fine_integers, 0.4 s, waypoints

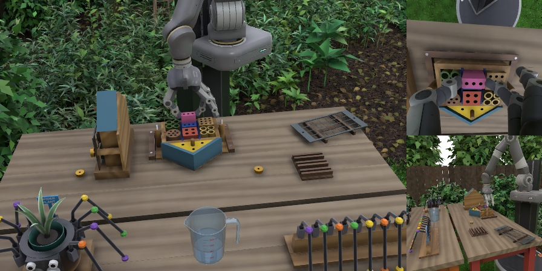R 206 -325 112, 4 3 -100, 57 82 5, 44, tips 0 -36 176, 30 94 176, 0 32 178, -30 94 176. Base. Camera 1219 -1091 863, -64 53 -56, 65 76 -4
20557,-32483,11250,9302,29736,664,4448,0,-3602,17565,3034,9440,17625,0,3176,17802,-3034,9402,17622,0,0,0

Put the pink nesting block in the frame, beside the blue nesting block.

20536,-32455,10363,9301,29725,657,3004,0,-2450,17286,3034,9404,17641,0,1474,17372,-3034,9412,17614,1,0,-4
